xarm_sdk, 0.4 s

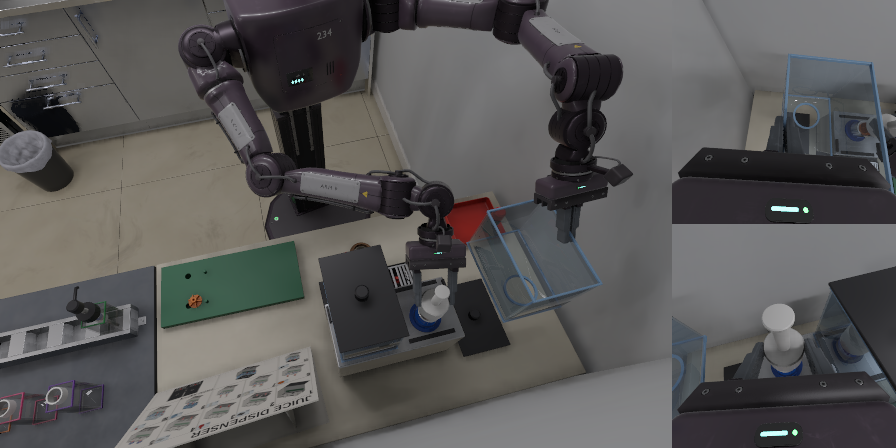R 722 37 312, 71 -26 -65, -35 -94 0, 57. L 731 294 418, 61 -9 -79, -15 -99 -1, 3. Base. Camera 856 -222 1068, -44 16 -88, 39 92 -2
right.set_servo_cartesian([722.1, 36.7, 311.5, -179.7, -49.1, -20.6])
right.set_gripper_position(440)
left.set_servo_cartesian([731.0, 293.9, 418.0, -179.5, -38.2, -9.0])
left.set_gripper_position(22)
base.move(0.0, 0.0, 0.0)

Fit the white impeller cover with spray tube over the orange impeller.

right.set_servo_cartesian([722.7, 39.0, 298.8, -180.2, -49.1, -20.2])
right.set_gripper_position(337)
left.set_servo_cartesian([730.8, 293.9, 419.3, -180.3, -38.3, -8.5])
left.set_gripper_position(0)
